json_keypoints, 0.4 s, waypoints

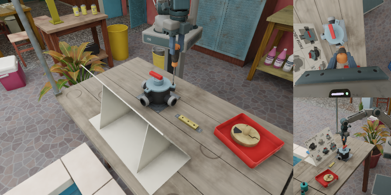R 589 338 268, 0 0 -100, -93 37 0, 30. Camera 1201 613 581, -63 -44 -65, -55 83 -3
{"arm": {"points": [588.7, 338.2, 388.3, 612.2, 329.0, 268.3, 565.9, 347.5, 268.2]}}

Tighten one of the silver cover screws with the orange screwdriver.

{"arm": {"points": [590.1, 338.3, 412.7, 608.2, 344.9, 292.5, 570.3, 331.8, 292.8]}}
